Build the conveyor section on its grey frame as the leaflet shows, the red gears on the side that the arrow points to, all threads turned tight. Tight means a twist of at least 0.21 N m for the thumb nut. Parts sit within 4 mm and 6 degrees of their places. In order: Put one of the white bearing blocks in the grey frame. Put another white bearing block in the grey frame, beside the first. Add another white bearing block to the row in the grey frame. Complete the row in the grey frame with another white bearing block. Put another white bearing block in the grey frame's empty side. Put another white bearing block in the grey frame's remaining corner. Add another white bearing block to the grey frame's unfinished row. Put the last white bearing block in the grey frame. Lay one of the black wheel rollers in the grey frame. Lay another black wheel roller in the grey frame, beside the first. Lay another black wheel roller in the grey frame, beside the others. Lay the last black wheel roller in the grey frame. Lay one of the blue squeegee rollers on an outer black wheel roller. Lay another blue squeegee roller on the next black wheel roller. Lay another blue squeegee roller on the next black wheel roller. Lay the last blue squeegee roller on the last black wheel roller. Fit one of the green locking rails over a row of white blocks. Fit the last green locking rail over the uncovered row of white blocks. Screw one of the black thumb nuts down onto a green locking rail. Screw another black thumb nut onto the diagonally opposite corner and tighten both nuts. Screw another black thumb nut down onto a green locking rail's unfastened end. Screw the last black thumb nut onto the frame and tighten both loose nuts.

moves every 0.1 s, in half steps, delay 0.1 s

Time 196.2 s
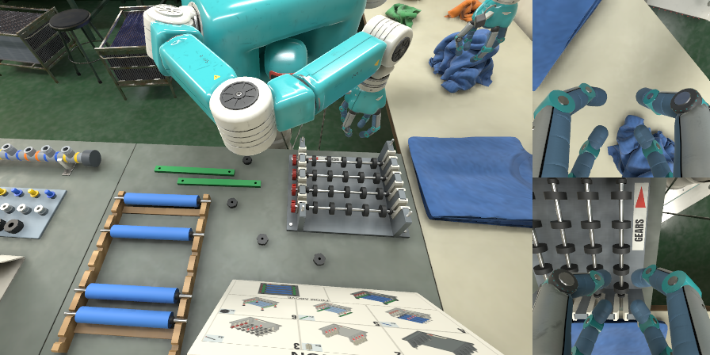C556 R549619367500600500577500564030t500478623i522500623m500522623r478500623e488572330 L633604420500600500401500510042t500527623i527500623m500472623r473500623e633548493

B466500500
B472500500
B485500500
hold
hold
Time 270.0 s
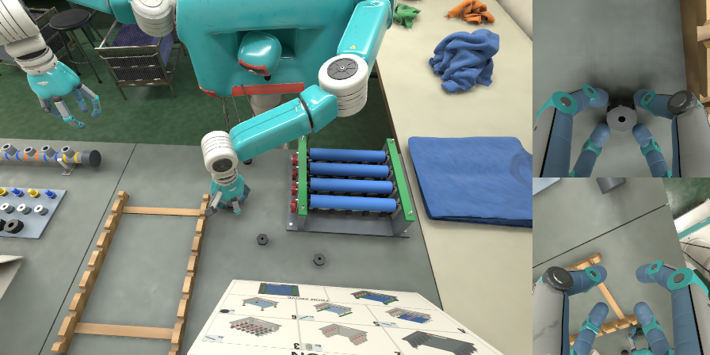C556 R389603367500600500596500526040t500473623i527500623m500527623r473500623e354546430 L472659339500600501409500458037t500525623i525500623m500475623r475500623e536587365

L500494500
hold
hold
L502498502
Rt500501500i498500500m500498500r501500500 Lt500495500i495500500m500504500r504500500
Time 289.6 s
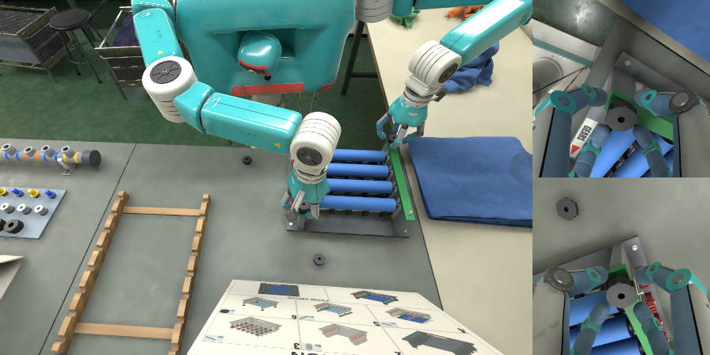C556 R516634323500600501457499590038t500474623i525500623m500526623r474500623e453580358 L581634372500600500597500478038t500526623i526500623m500474623r474500623e637556411

R500498502500432500500 L500498502500430500500
R500498502500476500500 L500498502500476500500
hold
L500496502500500500500
Rt500504500i496500500m500497500r504500500 Lt500496500i496500500m500504500r504500500
R500496500500504500500t500505500m500496500r505500500 L500498500500506500500t500495500i495500500m500505500r505500500
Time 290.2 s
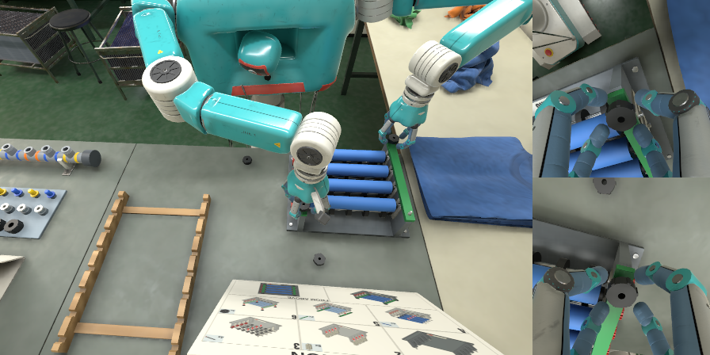C556 R516634323500600501418500557038t500474623i525500623m500526623r474500623e453580358 L581634372500600500595500530038t500526623i526500623m500474623r474500623e637556411

R500496500500510500500t500505500i495500500m500496500r505500500 L500498500500510500500t500495500r505500500
R502498502500512500500t500505500i495500500m500496500r505500500 L500498502500512500500t500495500i495500500m500505500r505500500
R502498502500518500500t500505500i495500500m500496500r505500500 L500498502500518500500t500495500i495500500m500505500r505500500
R500498502498556500500t500501500i495500500m500496500r505500500 L500498502500556500500t500499500i495500500m500502500r505500500
R500498502498598500500t500499500i501500500m500501500r505500500e496498499 L500498502498596500500t500501500i495500500m500500499r505500500
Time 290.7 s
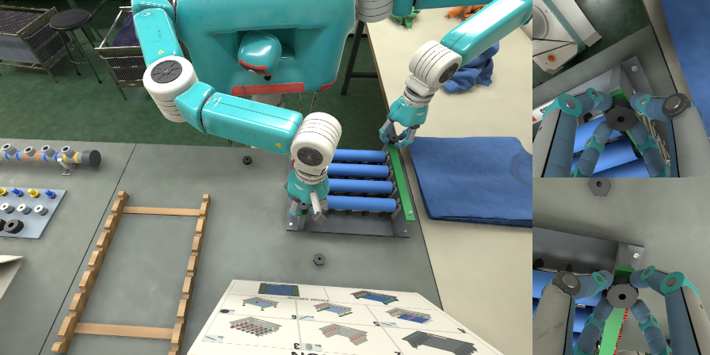C556 R516634323500600501424499565027t500480624i520500623m500522623r481500623e453580358 L581634372500600500598500520027t500520624i520500623m500479624r481500623e637557411

R500498502500614498500i501500500m500501500r505500500 L500498502498614500500t500498499i499500499m500503499r502500499
R500498502500618498500t500505498i495500498m500495498r504500498 L500498502498618498500t500492497i493500496m500509496r507500496e498496498
R498498500500620500500t500510496i487500495m500489496r508500495 L500498502498620498500t500488495i487500493m500515494r513500493
R498498500500618500500t500511496i484500494m500487495r510500494 L500496502498620500500t500487494i484500492m500519491r517500491
R500496502500618500500i486500494r511500494 L500496502498618500500t500487494m500518492
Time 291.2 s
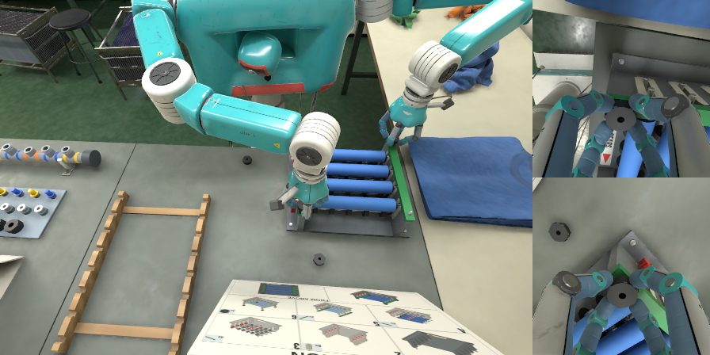C556 R516634323501600500516500599026t500481623i519500623m500520623r483500623e453581357 L581634372500600500568500427025t500519623i518500623m500480623r483500623e637556411

R500496502500620500500i487500494e502500500 L500496502498618498500
R500496502500618500500 L500496502498618498500
R500496502498620500500 L500496502498620500500e498492500
R500496502498618500500 L500496502500618500500
R502496502500618498500 L500496502498618498500
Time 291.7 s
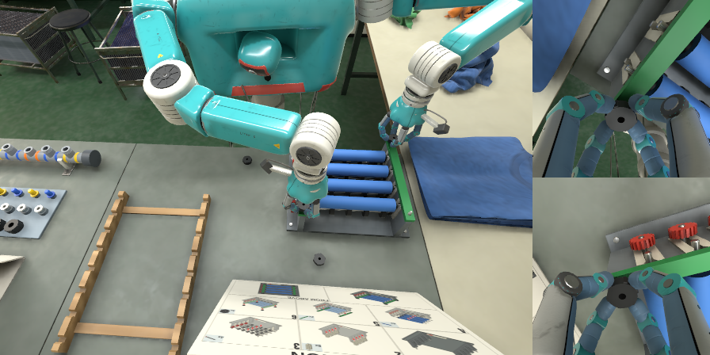C556 R516634322500600500596500529025t500481624i518500623m500519623r484500623e453582358 L581634372500600500464500407024t500519623i517500622m500481623r483500623e637556411

R502498502500618498500 L500496502498618500500
R502498502500620498500e500502500 L500496502498620500500
R502496502498618500500t500511495i485500493m500487494r513500494 L500496500498620500500
R502496502498618500500t500513494i484500492m500485493r515500492 L500496500498618500500
R502496502500618498500i483500492r516500492 L500496500498618500500e496496498
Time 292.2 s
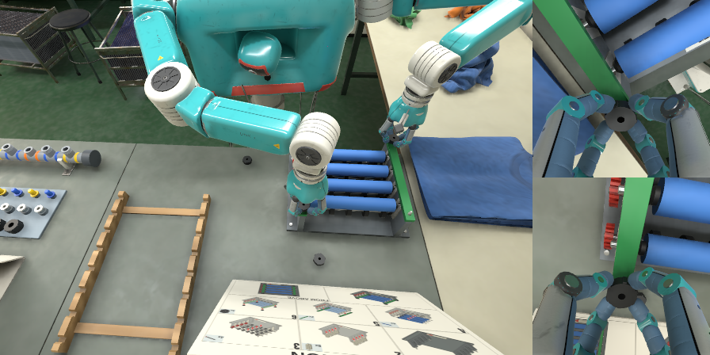C556 R516634323500600500567500426025t500481624i518500623m500519623r483500623e453583358 L581634372500600500400500493024t500519623i517500622m500481623r483500623e637557411

R502496500500620498500 L500496500498620498500
R502498500498618500500m500484493 L500496500498618498500
R502498502498618500500 L500498500498618500500
R500496502500618500500 L500498500500618500500
R500496500500618500500e502504502 L500496500500618500500e500496498
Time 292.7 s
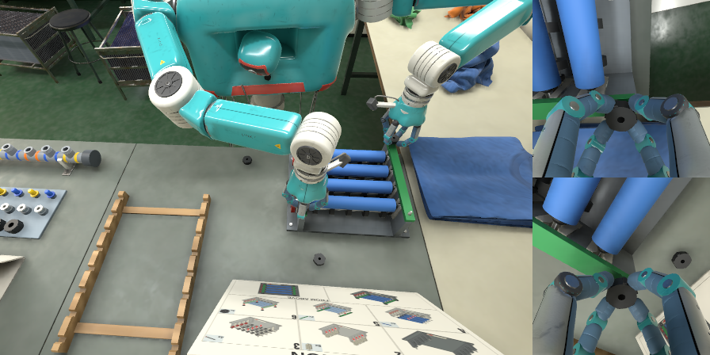C556 R516634323500600500463500407024t500481623i517500623m500519623r483500623e454586359 L581634372500600500450500586024t500519623i517500622m500481623r483500623e637557411

R502498500498618500500t500511495i486499493m500486494r513499494 L500496500498618500500
R502498502498620500500t500509496i488499495m500489495r511499495 L500496502498620500500
R500498502498620500500t500510495i487499494m500487494r513499494 L500498502498620500500
R500498502500610500500t500512495i485499493m500485493r515499493e502508502 L500498500498610498500e498496498
R500498502500570500500t500510495i486499493m500487494r513499494 L500496502498568498500
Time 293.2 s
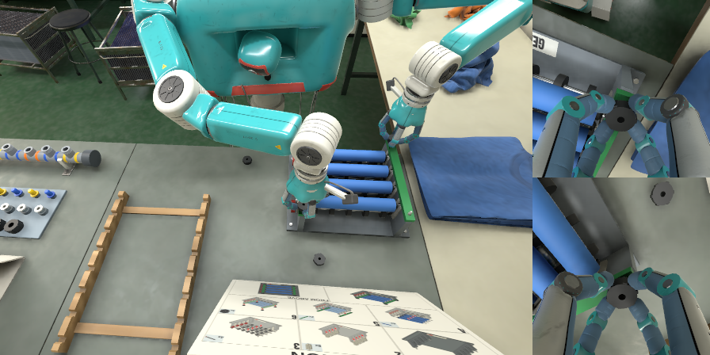C556 R516634323500600500400500493024t500481623i518500623m500520623r483500623e455589360 L581634372499600500556500583024t500519623i517500622m500481623r484500623e638557411

Ri486499493r512499494 L500496502500526500500
Ri486499493r512499494
Rt500509496i488499494m500488495r510499495
Rt500507497i491499496m500491496r508499496 L500496502500498500500t500490496i489500495m500513494r512500495
R500496500500496500500t500502499i497500499m500497499r503500499 L500496502500494500500t500497499i496500499m500505499r504500499
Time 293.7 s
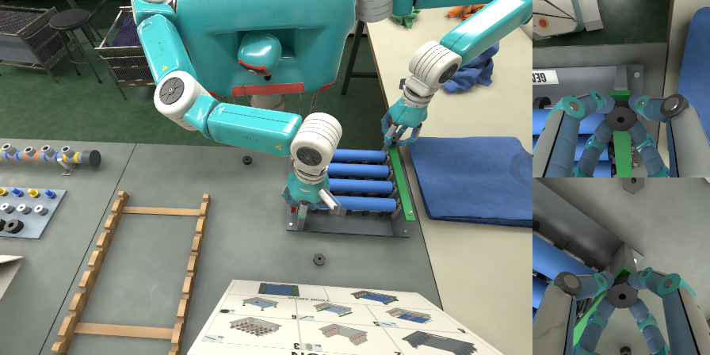C556 R516634323500600501403499523024t500481623i518500623m500519623r484500623e455589360 L581634372500600500579500562024t500519623i517500622m500481623r484500623e637556411

R500496500500490500500t500499500i501500500m500501500r499500500 L500496502500490500500t500501500i501500500m500499500r499500500
R500496500498488500500t500498500i502500500m500502500r498500500 L500498502500488500500t500502500i502500500m500498500r498500500
R500496500498482500500t500497500i503500500m500503500r497500500 L500498502500482500500t500503499i503500499m500497499r497500499
R500496500500444500500t500496500i504500500m500504500r496500500 L500496502500444500500t500504499i504500499m500496499r496500499
R500496502500404500500t500495500i506500500m500505500r493500500 L500496502502404500500t500505500i506500500m500495500r493500500
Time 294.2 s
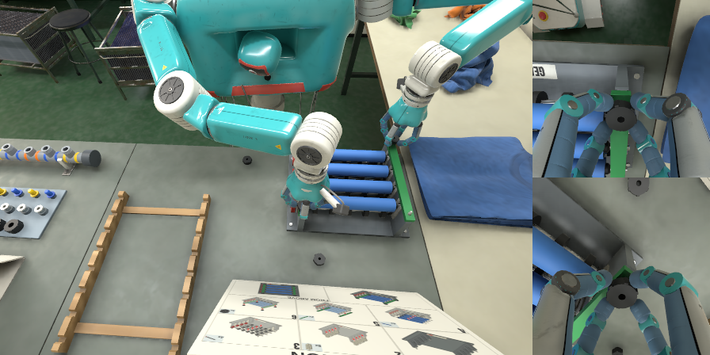C556 R516634323500600500401500514029t500479623i520500623m500522623r481500623e455589360 L581634372500600500572500570029t500521623i519500623m500479623r481500623e637556411

R500496502500386500500m500503500 L500498502502386500500m500497500
R500498502502382500500 L498498500500382502500t500502500m500498500
R500498500502382500500e497486496 L500498500500382502500e500496498
R500498502500380500500 L502498502502380500500
R500496502500382500500 L500496502502382500500
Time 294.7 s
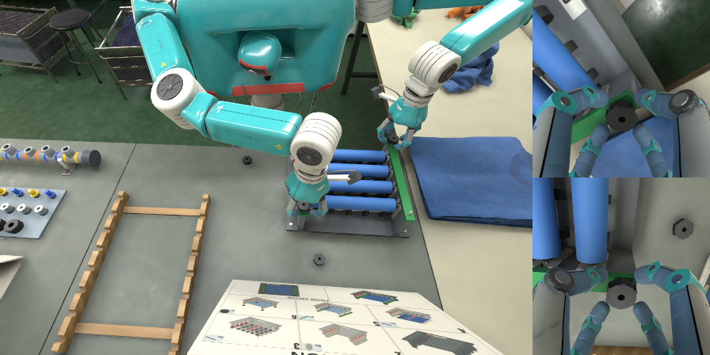C556 R516634323500600500437500423038t500474623i526500623m500526623r474500623e454586359 L581634372500600500478500598038t500526623i525500623m500474623r474500623e637557411

R500496502500382500500 L500496502500380502500
R502496500500380500500 L500498502500380502500e500496502
R500498502500380500500 L500498502502382500500
R500498502500382500500 L500496500502382500500
R500498502500382502500 L500498502500382500500
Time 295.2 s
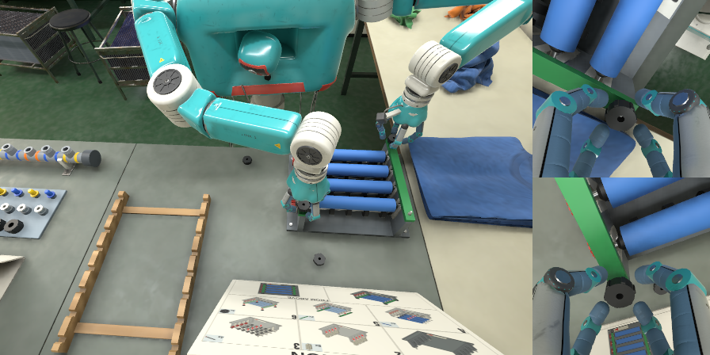C556 R516634323500600500543500410038t500474623i526500623m500526623r474500623e453584358 L581634372500600500403500522038t500526623i525500623m500474623r474500623e637556410

R500496502500382502500e500486498 L500498502500382500500
R500496502500382502500 L500498502500382502500
R500496500500382500500 L500498502502382502500e498498500
R500498502502382500500 L500498502502382500500
R500496500500382502500 L500496500500380500500
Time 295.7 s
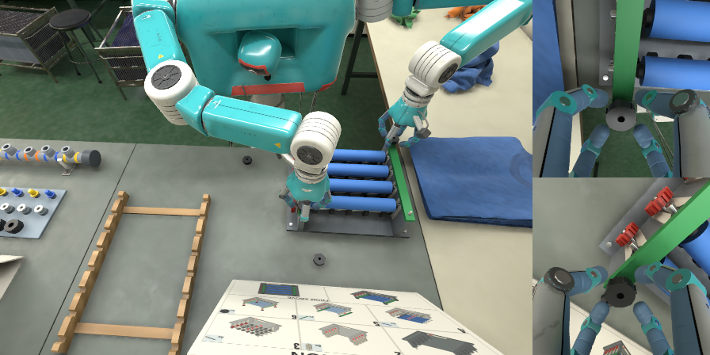C556 R516634323500600500600500498038t500474623i526500623m500526623r474500623e453582358 L581634372500600500437500422038t500526623i525500623m500474623r474500623e637557411

R500496500500380502500 L500496502500380500500
R500498502500382500500 L500498502502382502500e496496498
R500498502500382500500 L500498502502382502500
R500498502500382500500 L500496502500382500500
R502496502500380500500e500488498 L500498502502382500500
